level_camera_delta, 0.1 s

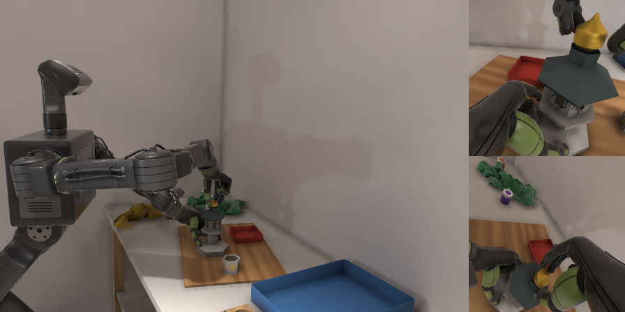R -60 380 1179, -2 100 3, 51 -1 86, 31, tips 15 24 124, 24 70 126, 6 70 125, -10 41 62, -21 39 57. L -75 530 1197, 45 74 -50, -75 2 -66, 48, tips 21 -4 124, 18 -90 125, 6 -44 73, -10 -41 64, -21 -39 58. Base. Camera 569, 1 18 98, 100 -3 0

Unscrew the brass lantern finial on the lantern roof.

R500501500500516501501t500499500i500500500m500500500r500499503l500500502 L498510500501500502497t494498500i497503500m500500499l500500500 B500500500
